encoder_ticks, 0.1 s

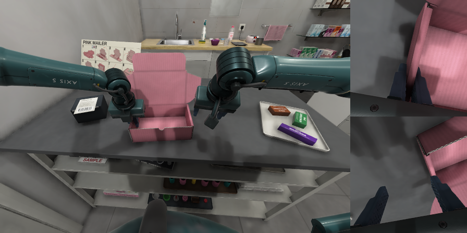R joints 106 47 -91 126 -103 90 -86, 442 -162 125, 47 -5 -88, 25 97 8, 70. L joints 118 24 -125 97 -80 59 -116, 517 106 42, 25 -1 -97, -5 -100 0, 9. Torso joints 314. Camera 114 -11 393, 77 -10 -63, -12 -99 0
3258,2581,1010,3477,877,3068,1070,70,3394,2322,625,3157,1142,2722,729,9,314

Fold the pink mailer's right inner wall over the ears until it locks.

3271,2657,1037,3468,943,3087,1051,70,3372,2290,635,3089,1157,2736,723,26,314
